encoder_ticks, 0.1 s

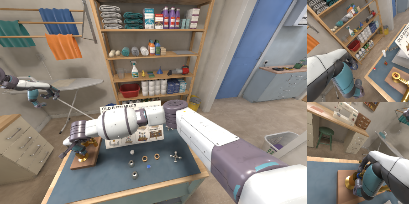R joints 80 2 -95 94 46 -57 46, 517 360 106, -1 1 -100, 56 83 0, 10, tips 23 36 133, 28 77 135, 9 54 83. L joints 66 66 -41 88 82 -72 -9, 722 502 341, 0 0 -100, -92 40 0, 24, tips 24 -28 133, 25 -89 135, 9 -54 92. Torso joints 562. Base. Camera 122 -16 708, 79 -15 -59, -18 -98 0
2959,2068,966,3113,2573,1398,2568,10,23,36,133,28,77,135,9,54,83,2804,2798,1580,3048,2981,1229,1945,24,24,-28,133,25,-89,135,9,-54,92,562,0,0,2048

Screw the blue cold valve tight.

2918,2031,986,3129,2428,1193,2862,0,25,50,127,29,63,128,9,54,80,2803,2797,1579,3048,2980,1229,1945,24,24,-28,133,25,-89,135,9,-54,92,563,0,0,2048
